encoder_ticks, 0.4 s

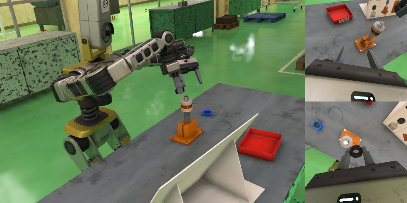R joints 108 13 -79 83 -85 98 -146, 470 5 242, 22 9 -97, 60 -79 7, 37. L joints 47 70 -26 130 -95 69 12, 429 200 193, 56 -50 -66, -66 -75 0, 72. Torso joints 360. Base. Camera 990 -914 663, -53 74 -40, 83 55 -9
3274,2201,1149,2995,1082,3161,384,37,2583,2844,1757,3532,964,2829,2183,72,360,0,0,2048

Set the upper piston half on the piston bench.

3277,2388,1164,3260,971,3071,517,27,2727,2593,1605,3534,773,2964,2354,72,360,0,0,2048
